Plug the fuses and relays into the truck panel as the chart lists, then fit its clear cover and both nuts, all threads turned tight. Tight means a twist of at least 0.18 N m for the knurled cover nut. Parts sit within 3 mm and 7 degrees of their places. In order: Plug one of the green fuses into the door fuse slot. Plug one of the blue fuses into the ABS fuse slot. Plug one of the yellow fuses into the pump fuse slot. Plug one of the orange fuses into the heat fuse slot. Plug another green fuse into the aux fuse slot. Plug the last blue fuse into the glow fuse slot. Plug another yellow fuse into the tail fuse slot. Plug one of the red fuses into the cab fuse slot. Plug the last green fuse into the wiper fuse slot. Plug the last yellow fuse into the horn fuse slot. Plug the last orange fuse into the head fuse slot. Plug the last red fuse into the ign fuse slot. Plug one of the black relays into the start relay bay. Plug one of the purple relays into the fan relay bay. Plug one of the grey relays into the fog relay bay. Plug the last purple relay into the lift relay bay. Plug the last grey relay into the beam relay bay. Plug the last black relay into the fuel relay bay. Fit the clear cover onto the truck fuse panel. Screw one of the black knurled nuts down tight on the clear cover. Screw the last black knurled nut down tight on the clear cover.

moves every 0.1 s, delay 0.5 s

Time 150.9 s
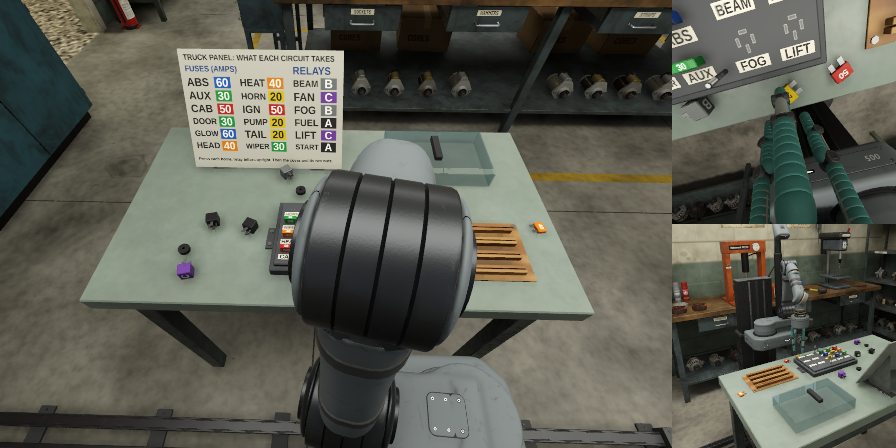C554 R519651317501600499589500546046e508542272 E502554

R501510503500501500500
R500515502
R500517501
R500514500
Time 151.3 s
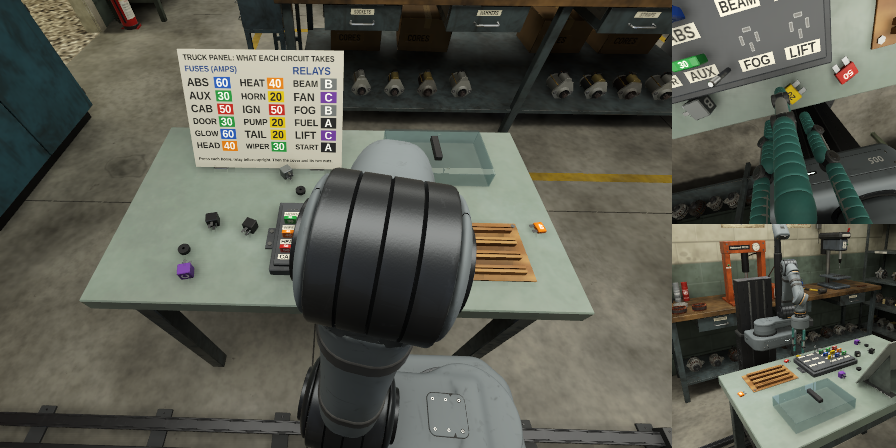C554 R518652317500600499589501546046e508542272 E502554

R500509500
hold
hold
hold
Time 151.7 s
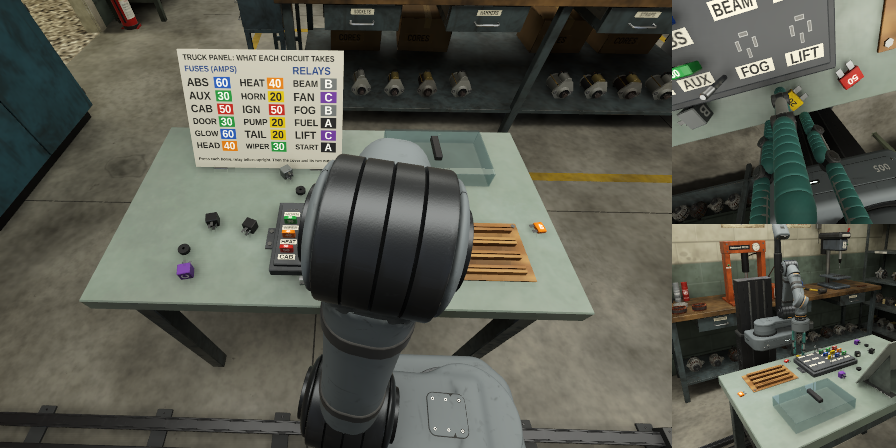C554 R518657318500600499589501545047e509542276 E502554

R500501500500500500486
hold
hold
hold
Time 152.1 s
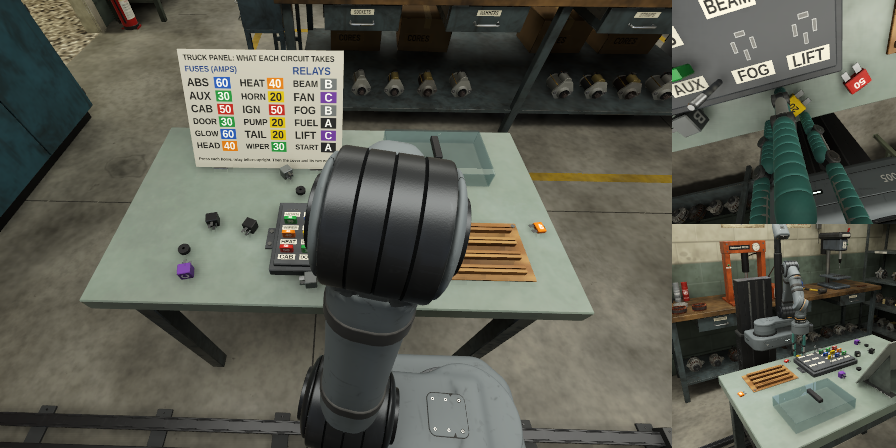C554 R519660318500600500589500545046e509543279 E502554

hold
hold
hold
hold
R499494500
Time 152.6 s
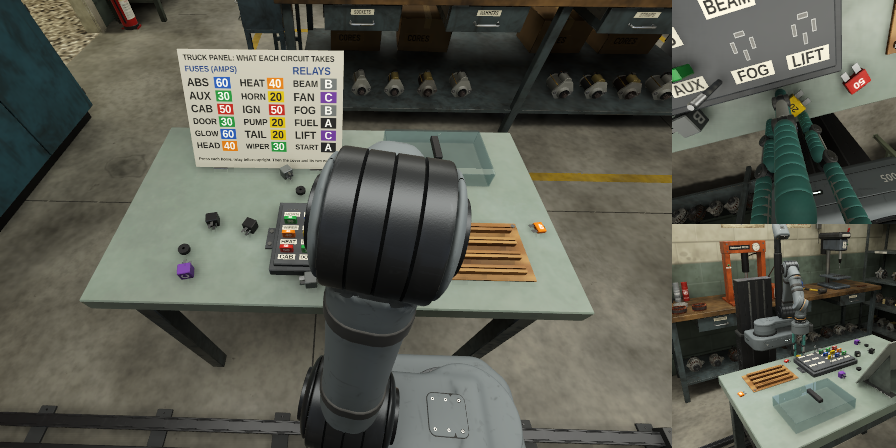C554 R519660319500600500589500545037e509543279 E502554

R500487500
R500478500
R500473500
R500477501
R500486500
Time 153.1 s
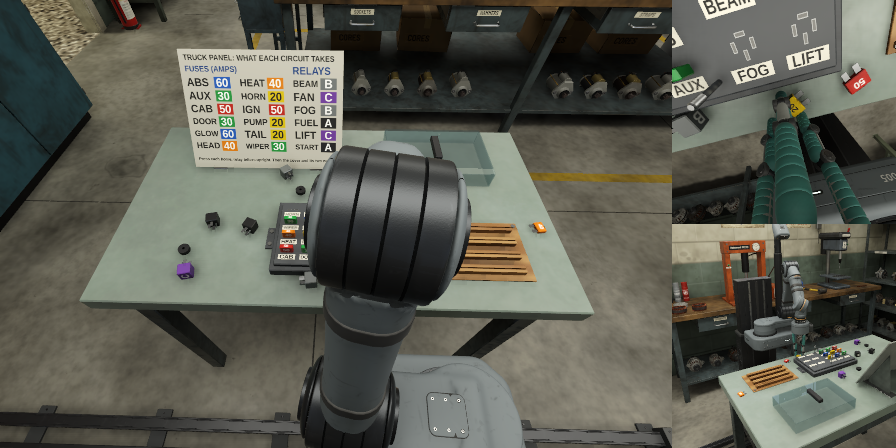C554 R518659318500600500589500545035e509543279 E502554

R500494500
hold
hold
hold
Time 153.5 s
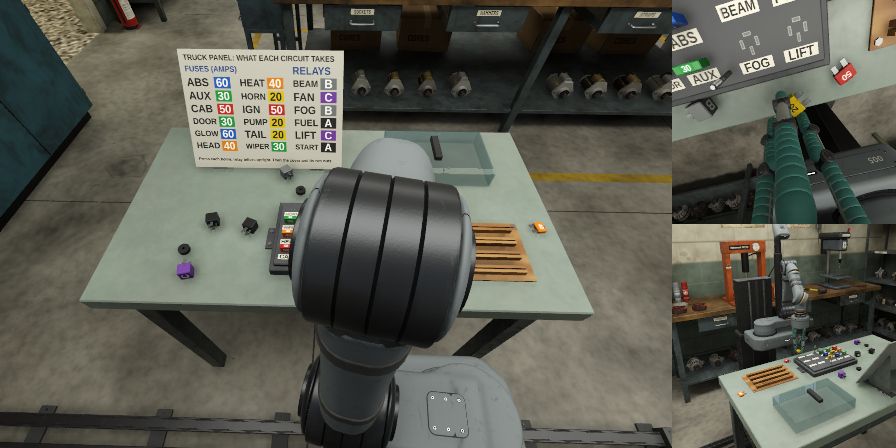C554 R518650318500600500589500545035e508542272 E502554

B500504500
B500516500
B500533500
B499546500
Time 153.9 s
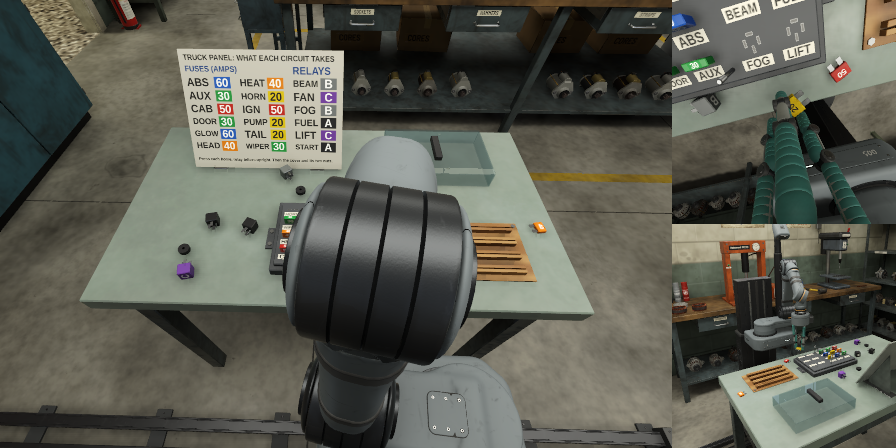C554 R518647318500600500589500545035e507541270 E502554

B499551500
R500500499500500500500 B500548500
B500539501
B500524501
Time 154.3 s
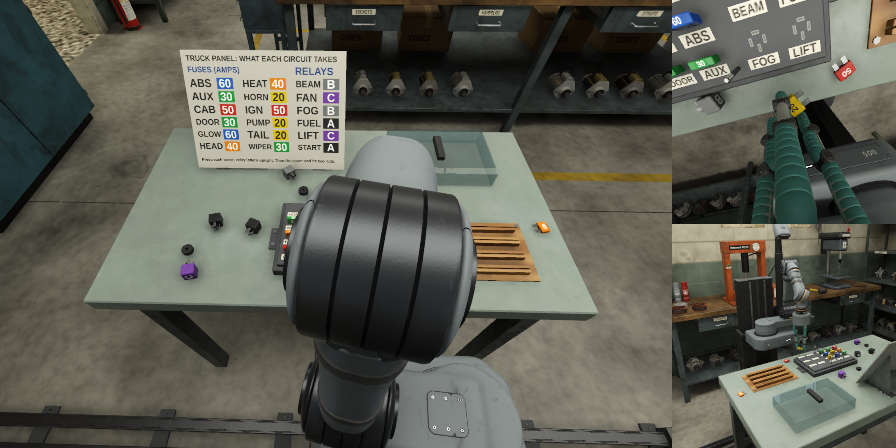C554 R518647318499600500589501545035e508542270 E502554

hold
hold
hold
hold
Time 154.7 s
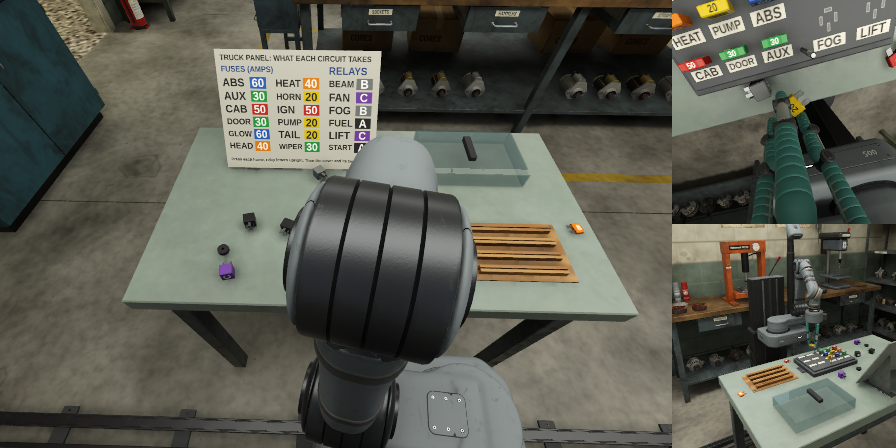C554 R519647318500600500589501545035e510541270 E502554

hold
hold
hold
hold
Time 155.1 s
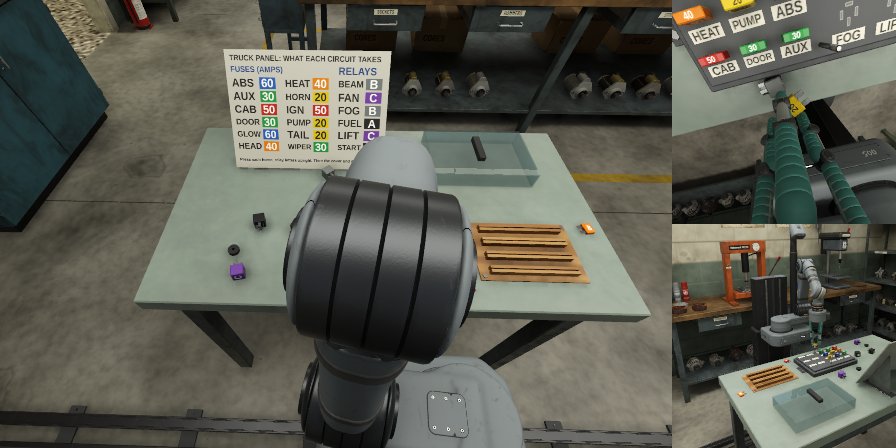C554 R518647318499600500589501545035e506541270 E502554

R499494500499499500500
R498489500498496500500
R494489501493488501500
R489492501488480502500
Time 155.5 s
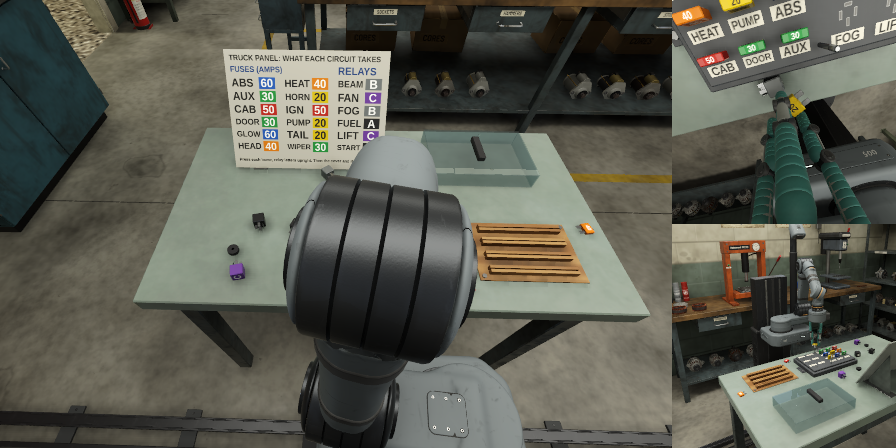C554 R519647318499600500589501545035e507541270 E502554

R485496502484474504500
R483498502482471506500
R483500502481470508500
R483502501481471510500
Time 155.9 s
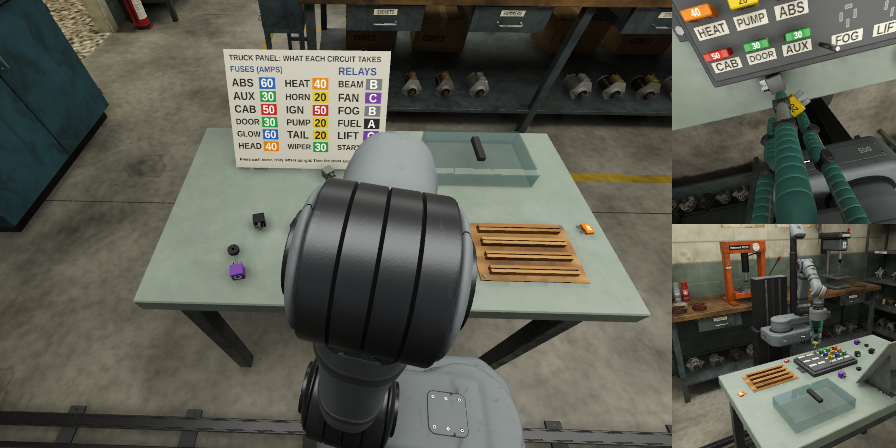C554 R518644318499600497587502549035e507541270 E502554

R483504501481472513500
R483505501482473514500
R485506501484477514500
R488507500487482513500
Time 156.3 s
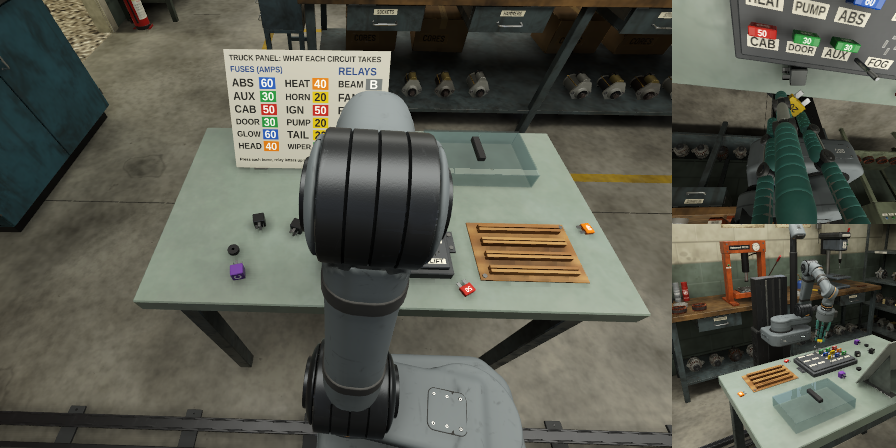C554 R511642319499596473561522576035e508543284 E502554

R492509500492489509500
R496509500496495505500
R499505499
R500502500
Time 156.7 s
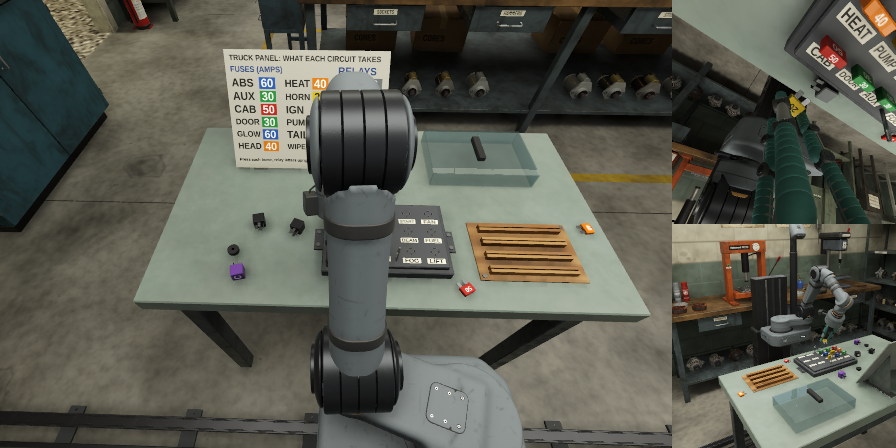C554 R504644319499585447520552583035e507549306 E502554

hold
hold
R500503503
R501506505
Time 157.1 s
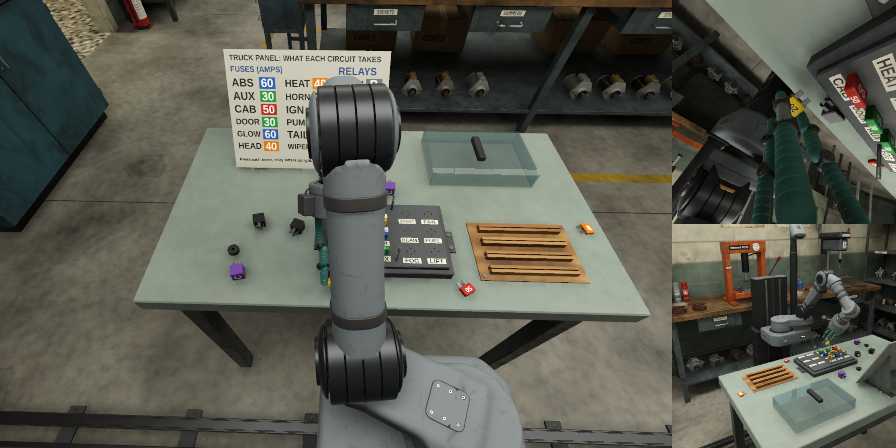C554 R501647320498578438502562578035e506555318 E502554

R501508508501499500500
R500508510
R500503512
R500497513
R501494513
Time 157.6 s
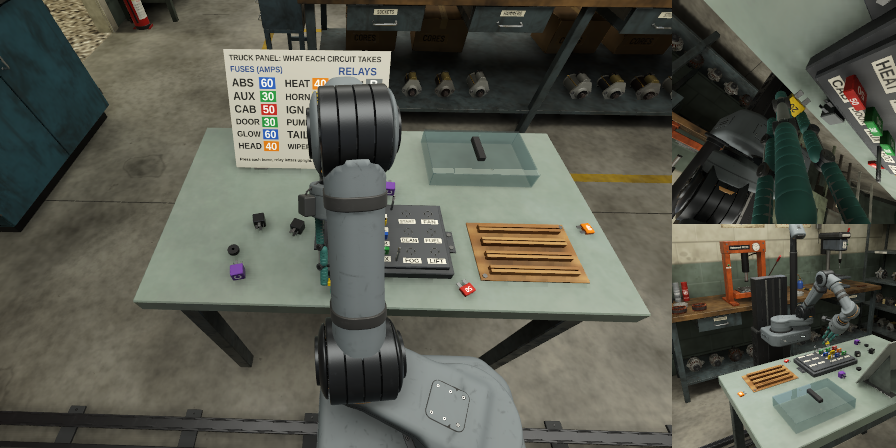C554 R501648320498578438502562578035e506555318 E502554

R501495514
R501498513
R500499509501500500507
hold
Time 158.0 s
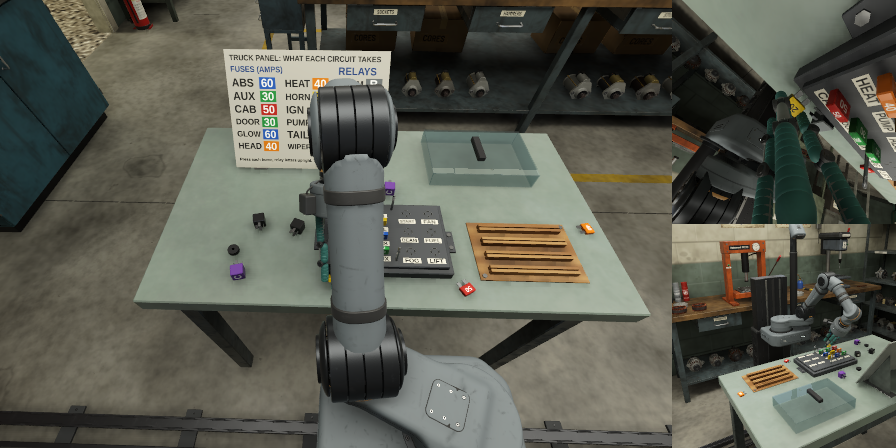C554 R502650324499579438502562579035e506557322 E502554

R500499502501500500490
R500495501
R501490501
R501481503
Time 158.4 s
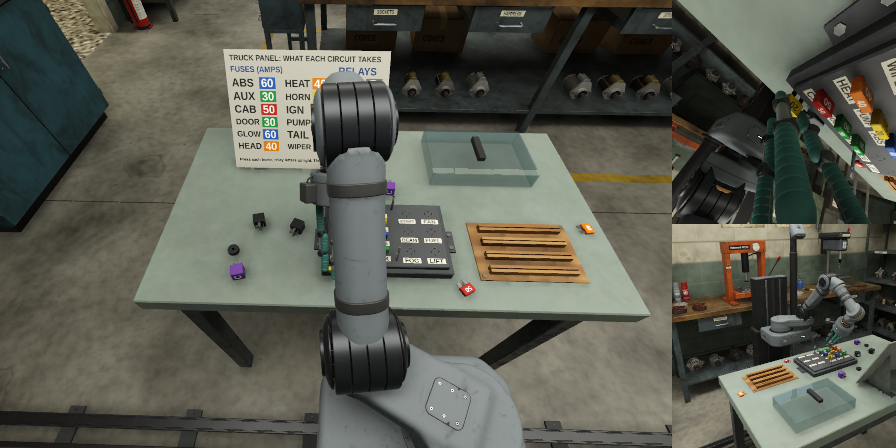C554 R502648329498578438502562578035e506558325 E502554

R501475508e502496497
R501476520500500500500
R501481531
R502488538
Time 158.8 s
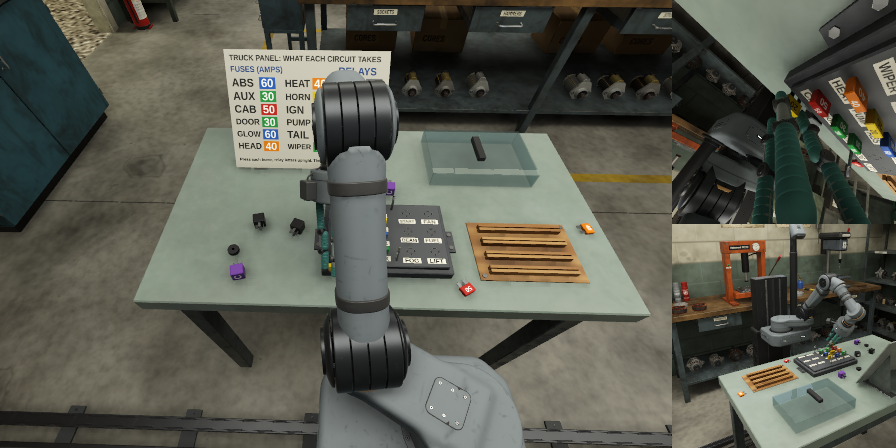C554 R502648330498579438502562579034e507558325 E502554

R503494541500500500500
R503498541
R502501541
R502505542501501501500
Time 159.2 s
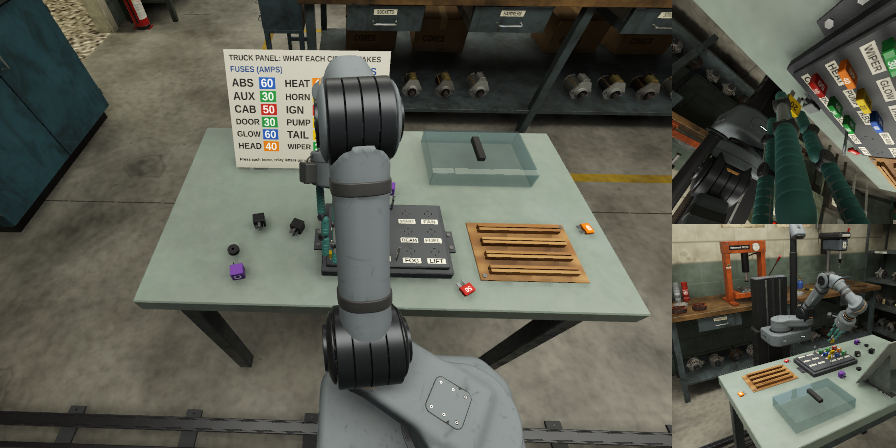C554 R502638334498580440502560580034e508556325 E502554

R503510540
R502515532
R501518522
R500516512501500500500
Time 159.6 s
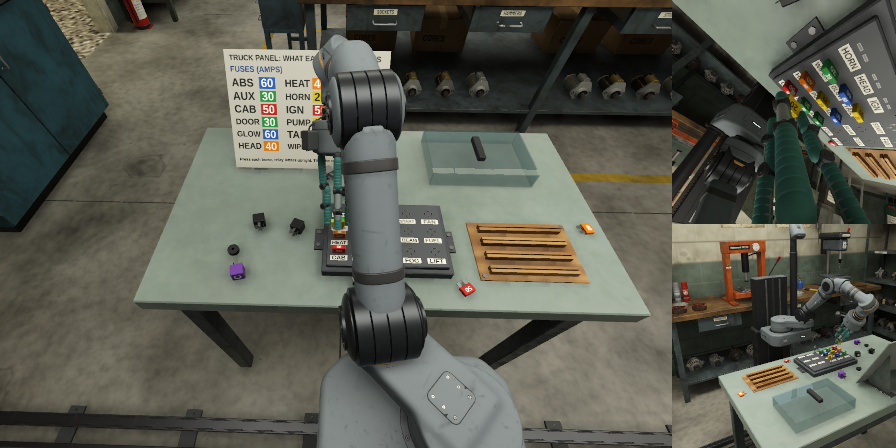C554 R503634351500580440502560580034e511562339 E502554

R500512505
hold
R500502500
hold
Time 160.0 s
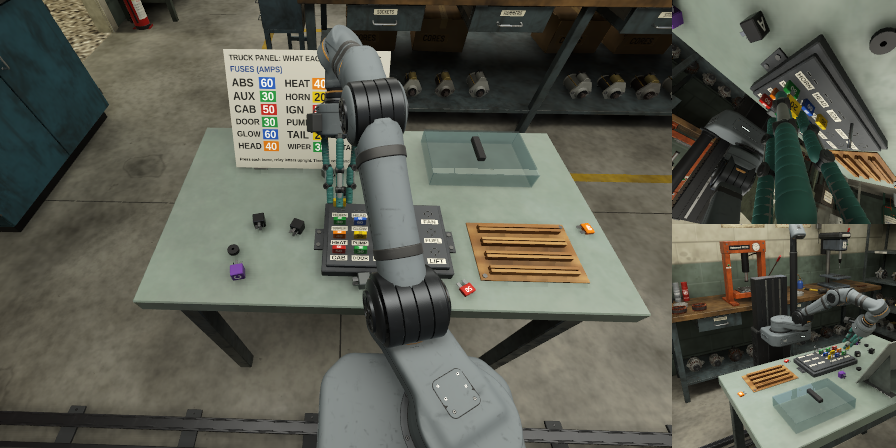C554 R504638367499580440502560580034e516574354 E502554

hold
R500500500
hold
hold
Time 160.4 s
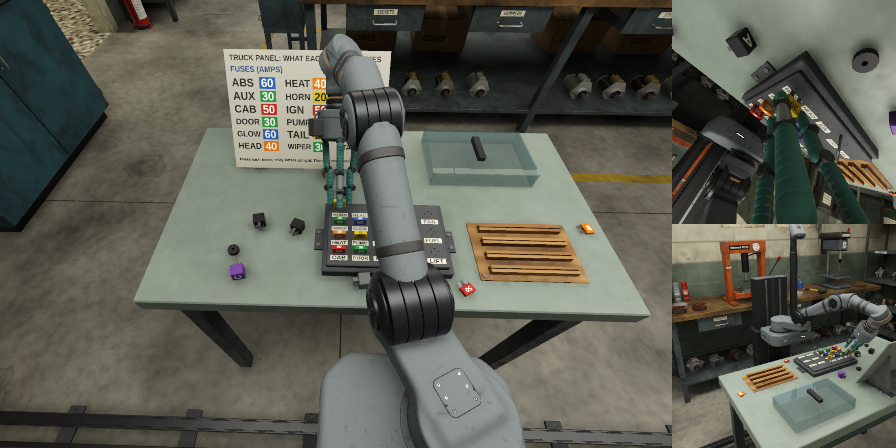C554 R505643370499580440502560580034e516579357 E502554

hold
R501501501500501501500
R502503501499501503500
R502506501
R501508500
R499505500
hold
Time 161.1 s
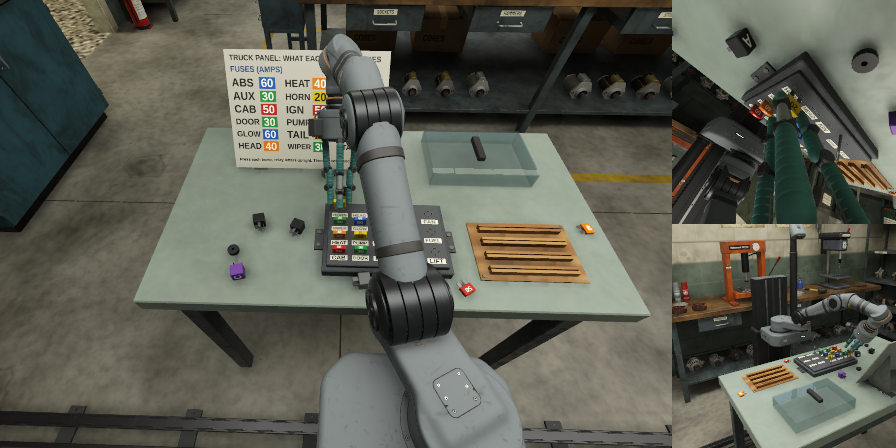C554 R505643370499580441502559580034e516579357 E502554

hold
hold
hold
R500505500e496504499
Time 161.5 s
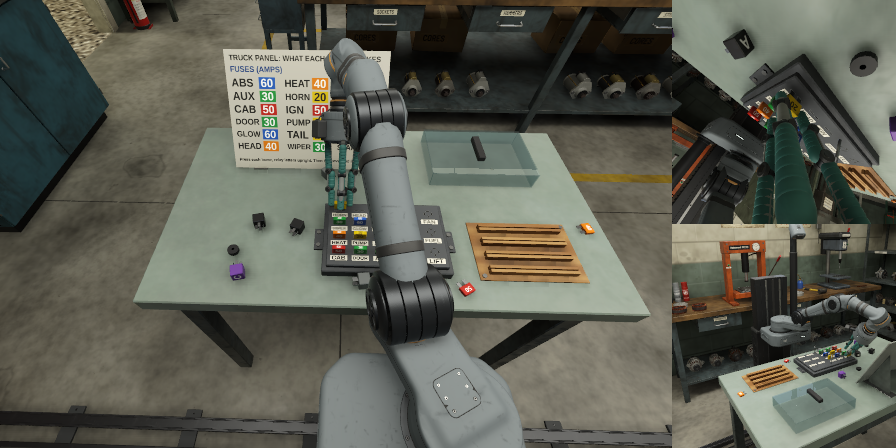C554 R505645371496580440501560580034e517580357 E502554

R500509500
R500510500
R500512500
hold
R500507500
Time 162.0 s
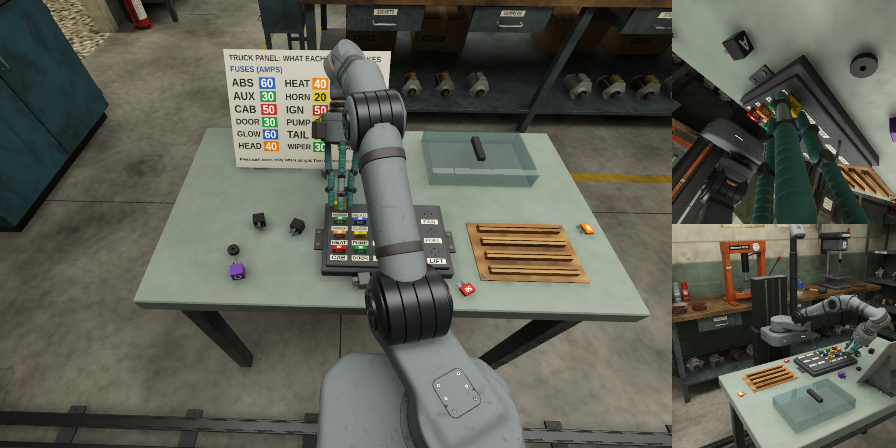C554 R505645371496580440501560580034e517580357 E502554

R500503500
R500500500
R500499500
hold
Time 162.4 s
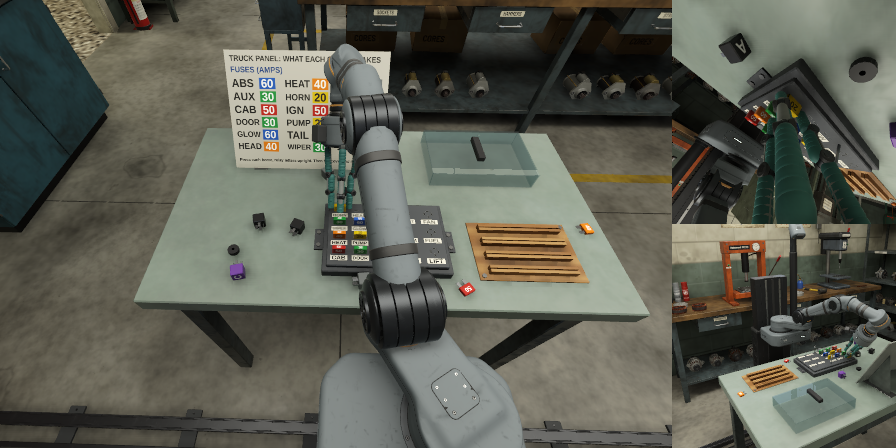C554 R505648371496580440501560580034e515582358 E502554

hold
hold
R500499500500500500510
R500499500500500500505
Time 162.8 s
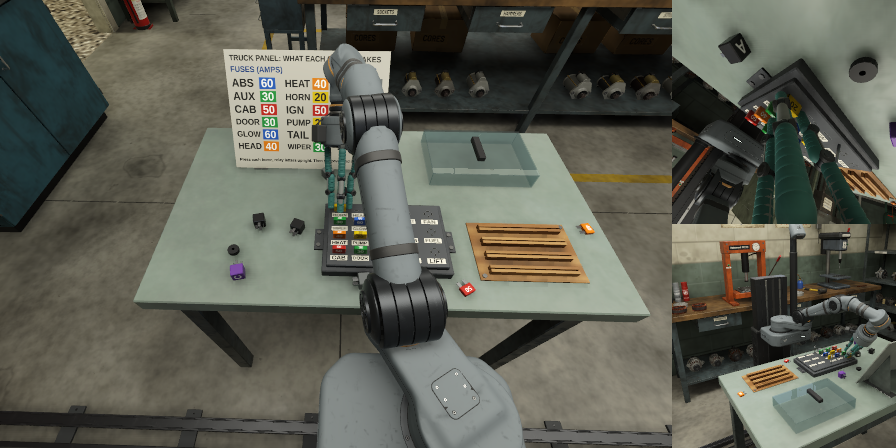C554 R505648371497580440501560580034e516581357 E502554

hold
hold
hold
hold
R500492500
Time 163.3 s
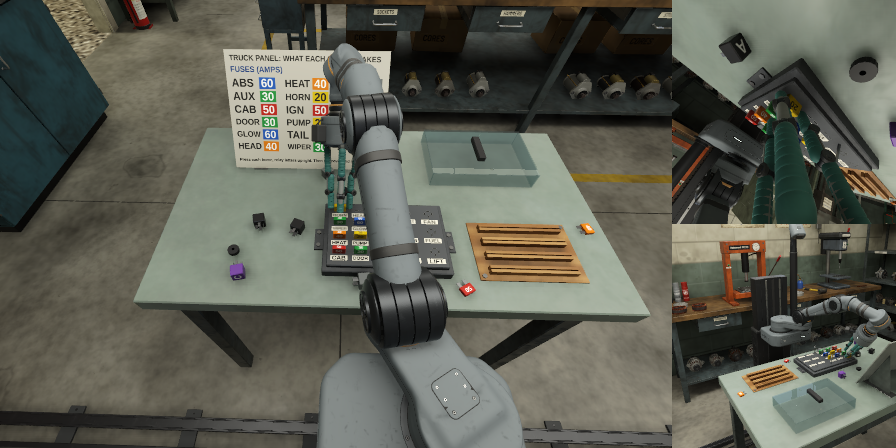C554 R505647371497580440501560580039e515581357 E502554

R502483500500502499500
R513476500501509494500
R525475499502517488507
R536479498503523484500
R541484497503528481500
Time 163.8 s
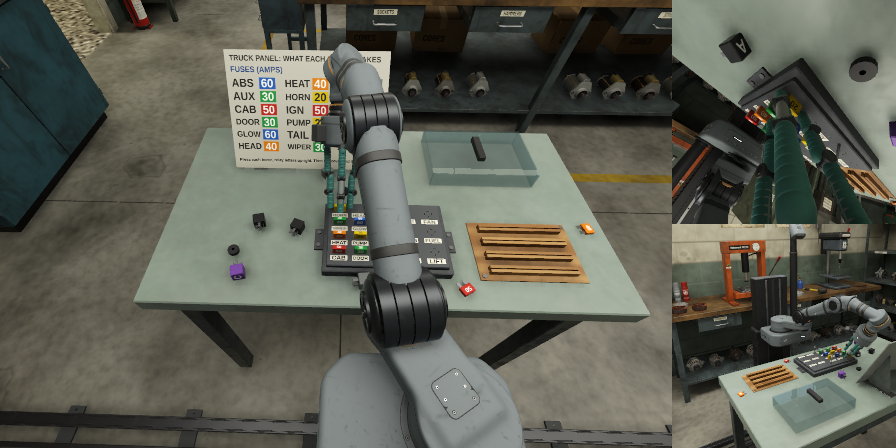C554 R505647371497580440501560580039e516581357 E502554

R544489497503530479500e515489486
R544492498503531479500e514494487
R544494498504532480500e516495488
R546495498504532481500e518496489
